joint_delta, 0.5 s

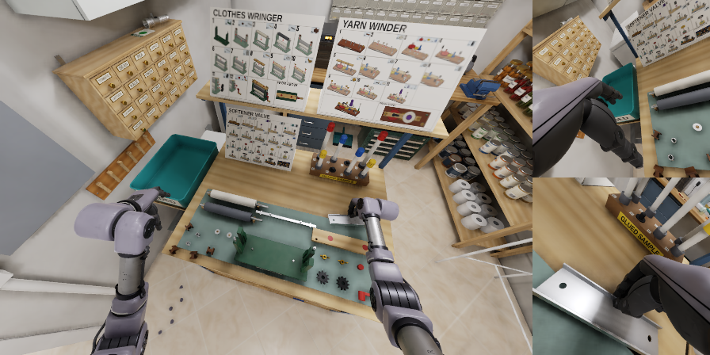R joints 30 17 53 23 -58 -11, 588 -421 25, -17 5 -98, 99 -1 -17, 0, tips 15 39 124, 21 52 126, 5 52 125, -11 40 65, -27 38 58. L joints 13 21 126 13 -99 17, 487 357 291, 4 3 -100, -99 -14 -4, 96, tips 15 12 123, 26 -105 124, 5 -106 125, -16 -106 122, -40 -102 103. Torso joints 649. Base. Head 0 55. Camera 232 0 852, 57 0 -82, 0 -100 0

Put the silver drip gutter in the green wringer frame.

R482503591474436557500t506537479i498478489m500481488r500500494l500500496 L500501500501500500500t500500500i500500500m500500500 B500500500
